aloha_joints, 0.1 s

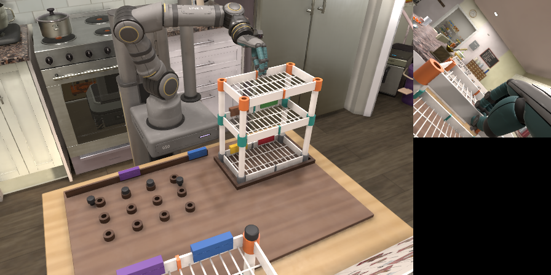R joints 69 31 136 118 -90 80 89, 412 187 276, 52 -10 -85, 85 -8 53, 0, tips 13 35 103, 20 45 106, 7 46 107. Torso joints 475. Base. Camera 1136 -308 663, -75 33 -57, 43 90 -3
[1.196, 0.536, 2.372, 2.061, -1.573, 1.399, 1.551, 0.00, 0.013, 0.035, 0.103, 0.020, 0.045, 0.106, 0.007, 0.046, 0.107, 0.475, 0.000, 0.000, 0.000]

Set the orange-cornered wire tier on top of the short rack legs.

[1.196, 0.535, 2.372, 2.058, -1.574, 1.399, 1.549, 0.00, 0.013, 0.034, 0.103, 0.021, 0.047, 0.106, 0.006, 0.047, 0.107, 0.475, 0.000, 0.000, 0.000]
